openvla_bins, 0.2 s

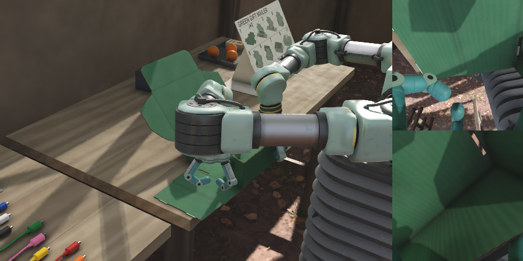R 228 87 1422, 14 90 41, 93 1 -36, 83, tips 0 -110 126, 17 10 108, -17 10 108. L 46 151 1235, 3 94 33, 36 -31 88, 83, tips 0 111 127, 16 -9 108, -16 -10 108. Base. Camera 1539, 5 -88 -48

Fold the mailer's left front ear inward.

128 128 128 128 128 128 146 128 127 129 128 128 128 128 128 128 154 135 138 129 125 113 150 128 128 128 128 128 128 128 128 128 128 128 128
